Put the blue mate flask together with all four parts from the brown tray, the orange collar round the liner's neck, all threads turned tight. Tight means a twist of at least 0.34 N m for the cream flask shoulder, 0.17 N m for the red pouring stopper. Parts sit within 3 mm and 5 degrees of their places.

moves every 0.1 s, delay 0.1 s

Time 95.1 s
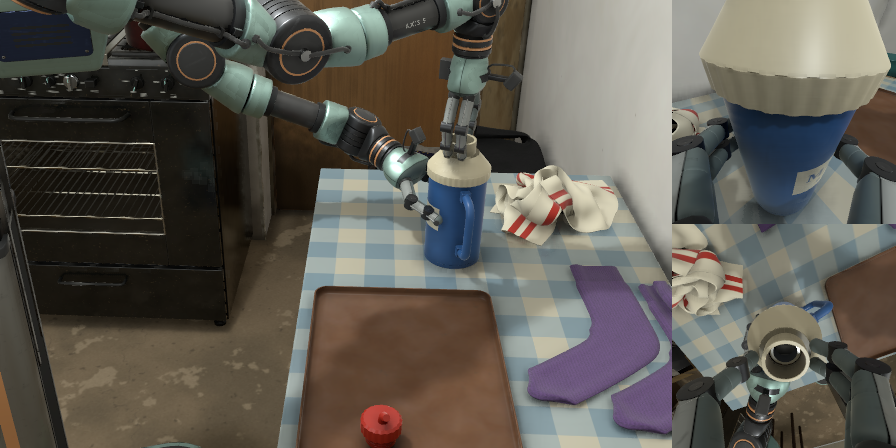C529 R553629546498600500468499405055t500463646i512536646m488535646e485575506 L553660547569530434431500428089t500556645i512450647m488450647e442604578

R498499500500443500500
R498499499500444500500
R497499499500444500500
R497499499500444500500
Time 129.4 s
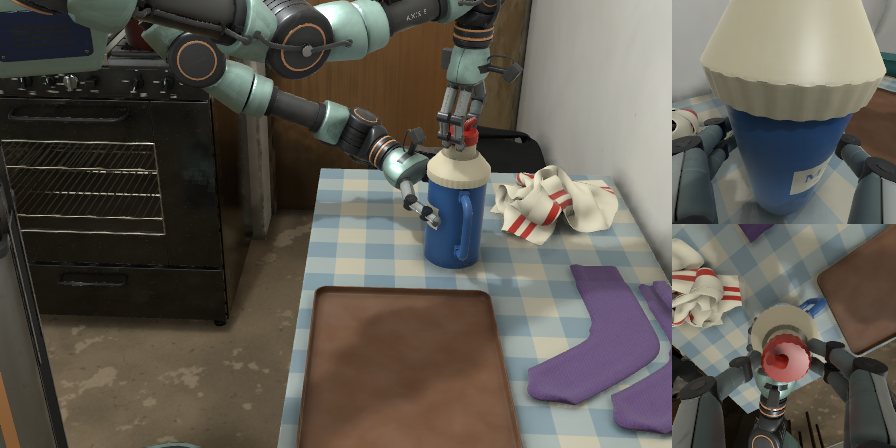C529 R554626546499600499446498416051t500466645i512535646m488534646e485573507 L553660547569530434431500428098t500560645i512444647m488444647e442604579

Rm500504500 Lt500503500
hold
Lt500499500
hold
R498497499t500496500i500504500m500504500 L498498500t500503500i500496500m500496500
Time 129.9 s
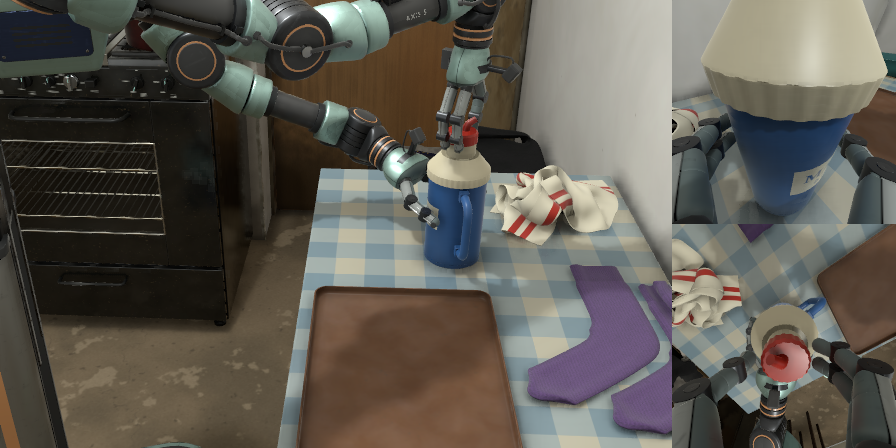C529 R554626546499600499446498416061t500460645i512538646m488539647e485573507 L553660547569530434431500428108t500564645i512439647m488439647e442604578

R498490499t500487501i500513500m500512500 L493496505t500508500i500491500m500491500
R499480498t500486501i500514500m500513500 L486493512t500507500
R500468495m500510500 L477489520
R503462490500499499500 L471486526m500499500
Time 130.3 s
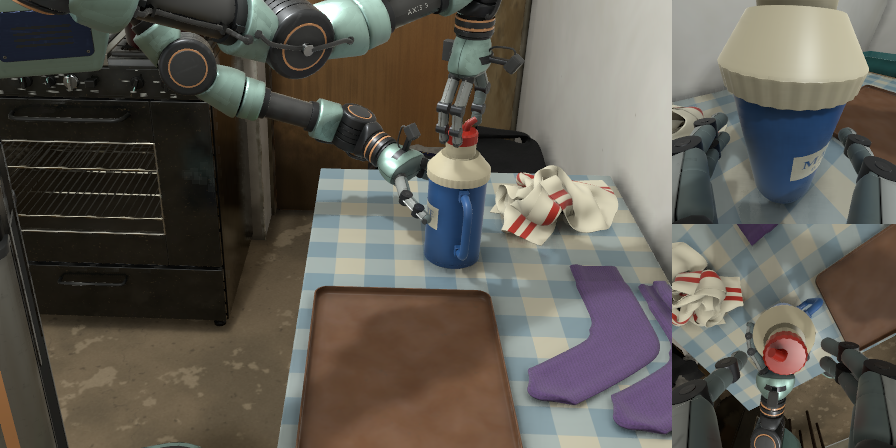C529 R554619546499600499446498416087t500447646i512551647m488551647e486572507 L548658552569530434431500428124t500571645i512430647m488430647e434610579

R509473475500497500500 L467485529
R516488461500495500500 L468486528
R521498453500494500500 L475489522
R522500452500494500500 L483492515
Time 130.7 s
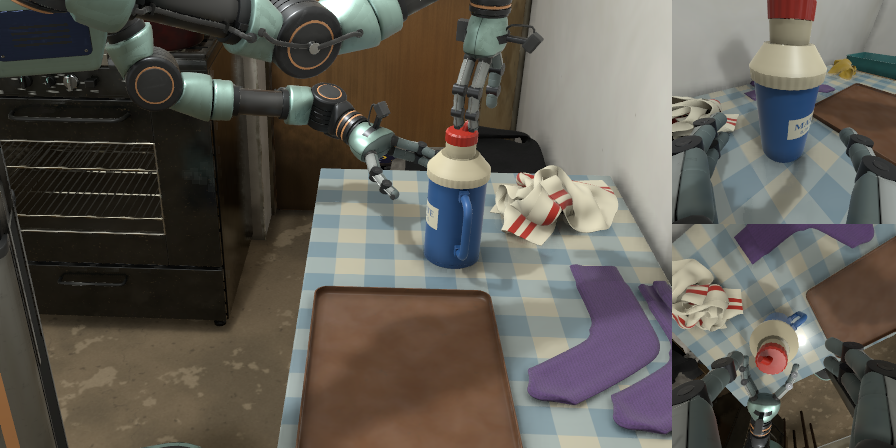C529 R560612532499600499451499413090t500446646i512553646m488552647e490572500 L536652563569530434431501428125t500571645i512430647m488430647e420616582

R521499454500494500500 L491495507
R519499456500495500500
R515499465500496500500
R510499475500497500500
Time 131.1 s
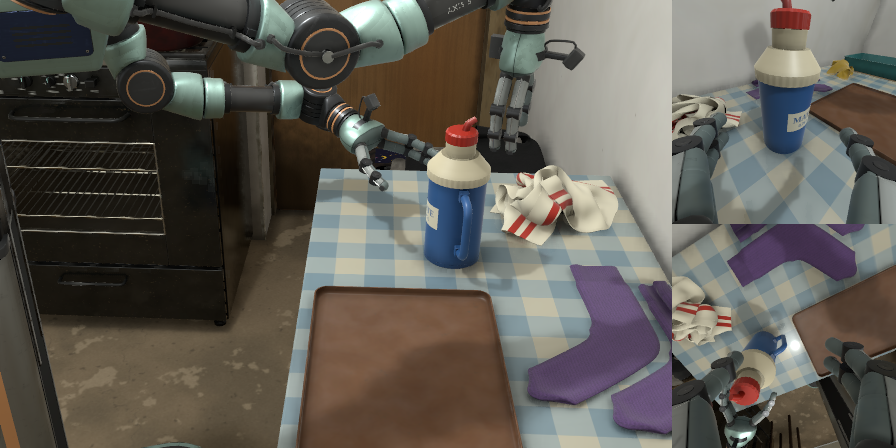C529 R568612515499600499457499410090t500446646i512553646m488553647e495571491 L534651565569530434431500428125t500571645i512430647m488430647e418617584

R504499487
hold
R498499500
hold
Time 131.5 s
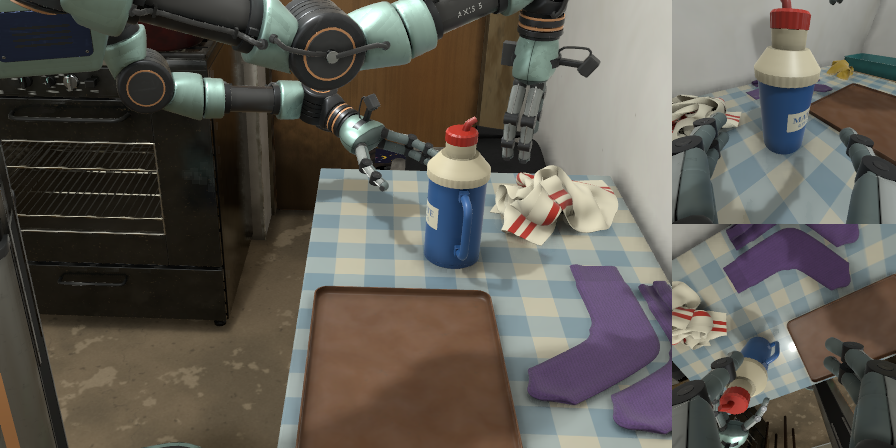C529 R570612512499600499459499409090t500446646i512553646m488553647e496571489 L534651565569530434431500428125t500571645i512430647m488430647e418617584

hold
hold
hold
hold
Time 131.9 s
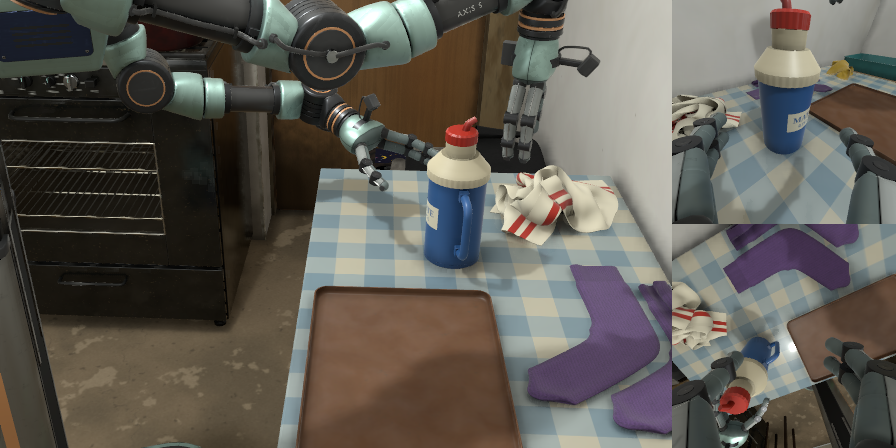C529 R570612512499600499459499409090t500446646i512553646m488553647e496570489 L534651565569530434431500428125t500571645i512430647m488430647e418617584

hold
hold
hold
hold
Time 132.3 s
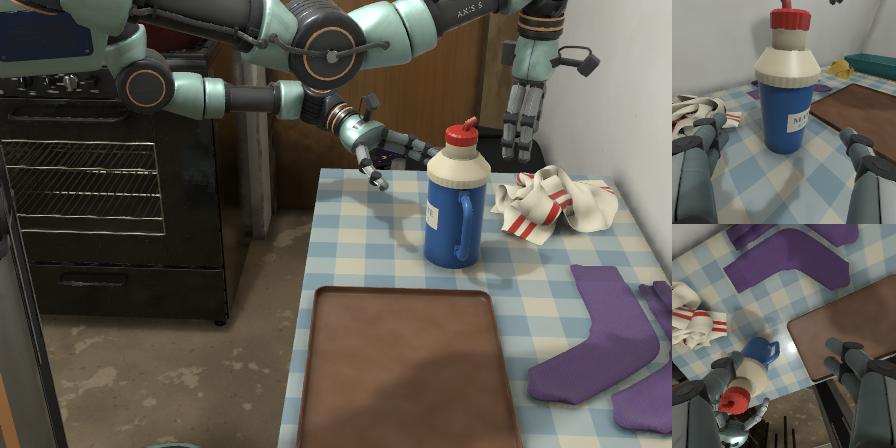C529 R570612512499600499459499409090t500446646i512553646m488553647e496570489 L534651565569530434431500428125t500571645i512430647m488430647e418617584

done
